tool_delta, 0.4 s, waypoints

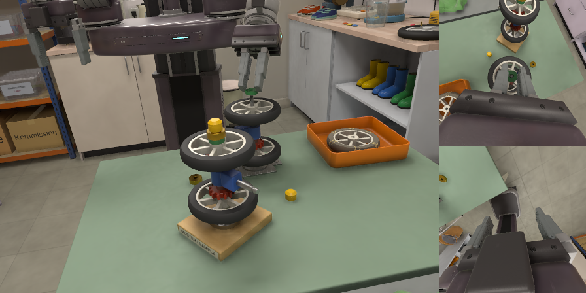R -367 133 763, 0 100 0, -99 0 13, 94. L 46 197 664, -23 76 -61, -94 0 35, 23. Camera 394, -4 45 89, 100 9 0

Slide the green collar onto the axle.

R500500500 L498500503500500500487
